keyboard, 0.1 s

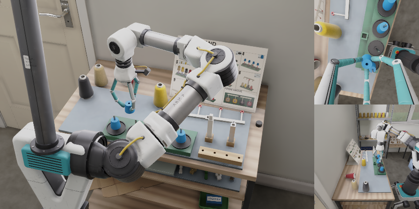R -146 957 1046, 0 100 2, -57 1 -82, 29, tips 0 -20 199, 19 11 199, -18 11 199. Base. Camera 1103, -3 68 74, 100 4 0

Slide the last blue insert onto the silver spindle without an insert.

> d5 f2 s8 x15
